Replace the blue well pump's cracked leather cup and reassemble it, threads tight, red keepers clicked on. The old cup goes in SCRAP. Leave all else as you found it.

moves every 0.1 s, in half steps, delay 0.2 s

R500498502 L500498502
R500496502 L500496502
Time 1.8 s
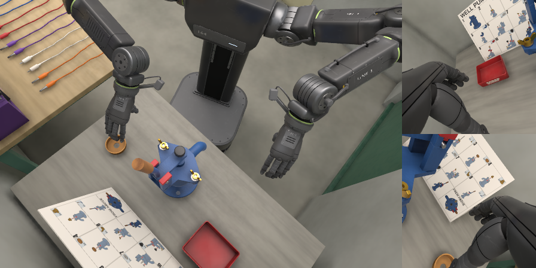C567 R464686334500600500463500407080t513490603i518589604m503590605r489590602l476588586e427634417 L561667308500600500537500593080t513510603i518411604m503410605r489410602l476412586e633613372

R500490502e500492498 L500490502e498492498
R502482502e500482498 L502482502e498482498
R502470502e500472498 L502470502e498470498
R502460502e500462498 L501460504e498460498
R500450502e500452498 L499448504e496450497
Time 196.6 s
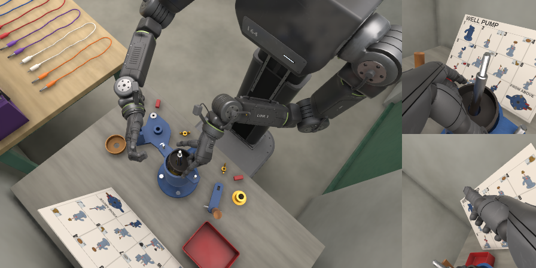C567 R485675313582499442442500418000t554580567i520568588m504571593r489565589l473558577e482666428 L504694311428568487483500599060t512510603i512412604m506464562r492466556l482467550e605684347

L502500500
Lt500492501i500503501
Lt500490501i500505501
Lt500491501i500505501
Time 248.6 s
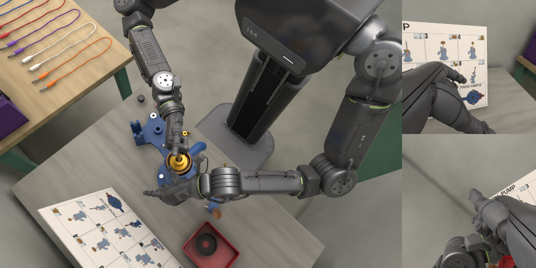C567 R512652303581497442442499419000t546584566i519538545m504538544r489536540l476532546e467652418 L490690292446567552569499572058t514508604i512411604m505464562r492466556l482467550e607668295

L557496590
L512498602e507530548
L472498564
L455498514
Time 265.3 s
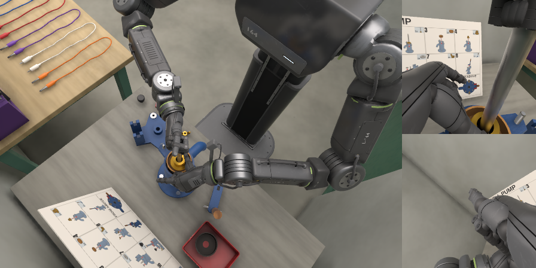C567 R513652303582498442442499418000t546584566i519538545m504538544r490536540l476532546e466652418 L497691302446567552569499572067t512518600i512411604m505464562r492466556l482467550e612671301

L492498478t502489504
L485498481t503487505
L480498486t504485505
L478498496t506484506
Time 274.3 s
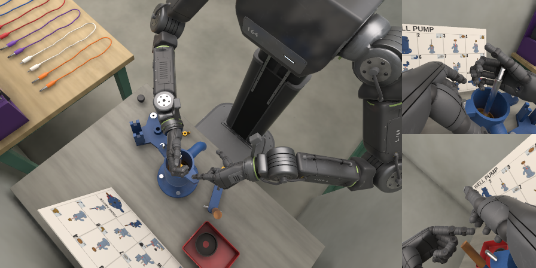C567 R513678304581500442442500419000t554580567i519563588m504569593r489564588l474555576e490673422 L521681304446567552569500572060t513510603i512411604m505464562r492466556l482467550e636662299

Rt498501500
Rt496502500
Lt499499501i500501500
R496498501t498501499 L501498504t500489501i500506501
R483496503t500499500 L504496509t500483501i500511501
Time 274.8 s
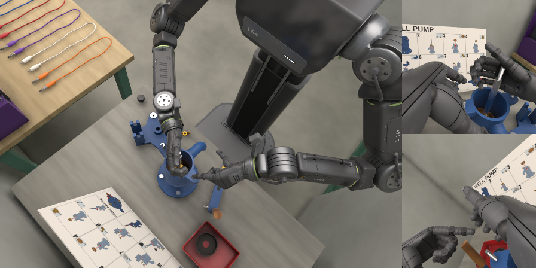C567 R513678304581500442442500419000t554581567i519568588m504570593r489566589l473557577e489673422 L521681304446567551569500572060t513510603i512412604m505464562r492466556l482467550e636662299

R464492506 L506494521t500486501i500515501
R441488510t501499500 L510490534t500490500i500513501
R426488517500500502500 L510488547
R414490525499498504500 L508488554502502502500t500498500i500501500
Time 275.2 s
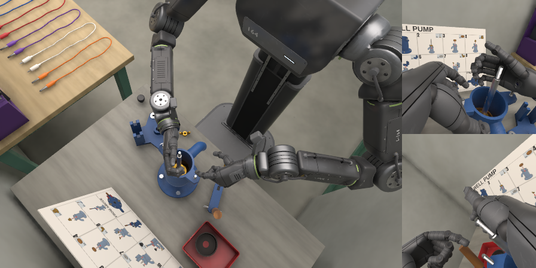C567 R508677304581500442442500419000t554580567i519568588m504570593r489566589l473557577e488672422 L522680307446567551569500572036t513494605i513427605m505464562r492466556l482467550e637663300

R417494533500494510500e467474516 L494490564504504503500t500497500i500503500
R423496543501488516500 L474494573508506501500t500489499i501511499m500500498r500500498l500500498
R433500553502482525500 L451500578509506498500t500499500i500501500m500500501r500499500l500501500
R444502563502478533500 L434504581507504493500t500502500m500500501r500500501
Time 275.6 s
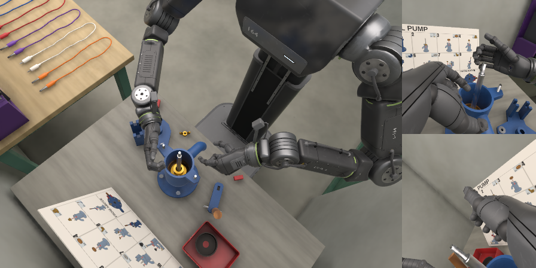C567 R495676308583504444444498417000t554580567i519568588m504570593r489566589l473557577e483668425 L522679316446565553570499571028t513489605i513433606m505464562r492466555l482467550e635667305

R453506569503474537500 L424512582500500490500r500500501
R456506571505472542500 L418516580495494485500e381554559
R458506572505472542500 L416518580491490484500e378546565
R458508572505472542500 L416520578491490484500
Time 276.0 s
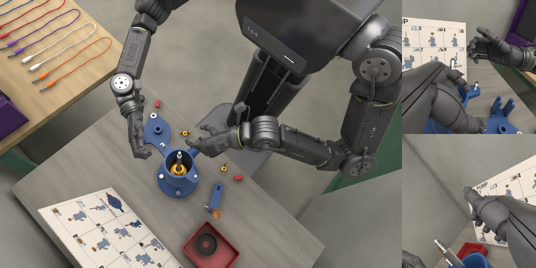C567 R486678319587521456457489410000t554580567i519568588m504570593r489566589l473557577e477662430 L510681329450567555570494571030t513491605i513431606m505464562r492466556l482468550e619676313

R460508572505472542500 L419522577490490486500
R460508572505472542500 L421528575490490488500
R460506572505472542500 L433540567491492492500
R460506572505472542500e473454524 L449558556
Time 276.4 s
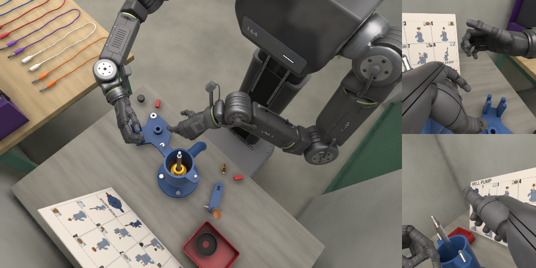C567 R479680331585543470475483405000t554580567i519568588m504570593r489566589l473557577e472655435 L496685341453574548565492575031t513491605i513430606m505464562r492466556l482468550e601681324

R465508567504472543500 L470582541496496499500
R468512561504472543500 L491606527497498504500e518506526
R475518548504476545500 L507624518497500506500e534506516
R481526537502480545500 L516634511498502510500e540506514
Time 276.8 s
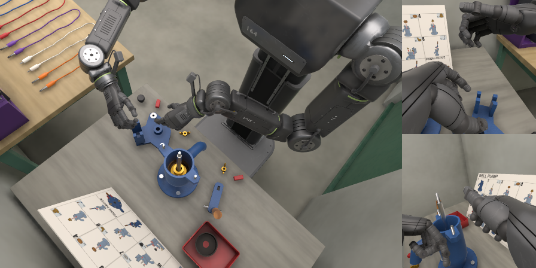C567 R472682343576563483494481402000t554580567i519568588m504570593r489566589l473557577e468648439 L488697349453576545563493577031t513491605i513430606m505464562r492466556l482468550e596682332

R488534522502484547500 L519636508500502510500e538504517
R494542511502488547500 L521634508500502512500e531504522
R497548504501490549500 L519614506500502510500e520502524
R498550500499490549500 L517586505501502508500
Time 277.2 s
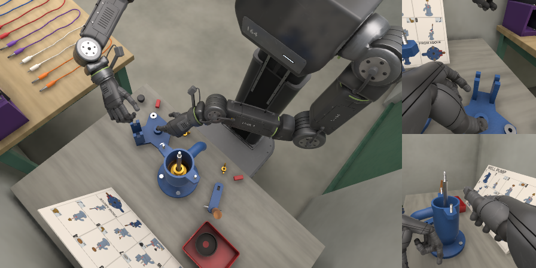C567 R468688348559580491508483402000t554580567i519568588m504570593r489566589l473557577e467645441 L490718351449574545564497577031t513491605i513430606m505464562r492466556l482468550e602683335

R500550498499490551500 L512554502
R500550498499490551500
R502550500499490551500
R502550500499490549500
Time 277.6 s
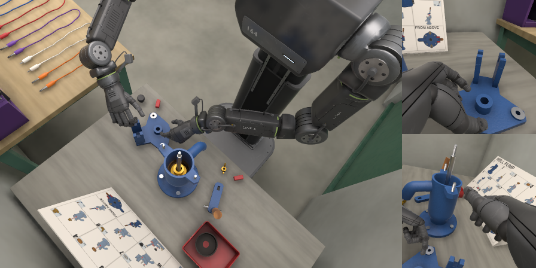C567 R467697348535594493518486403000t554580567i519568588m504570593r489566589l473557577e467644442 L492730352447572545565500576031t513491605i513430606m505464562r492466556l482468550e603683338

R502552500499490549500
R500552498499490551500
R502552498499490549500
R502550500499490549500
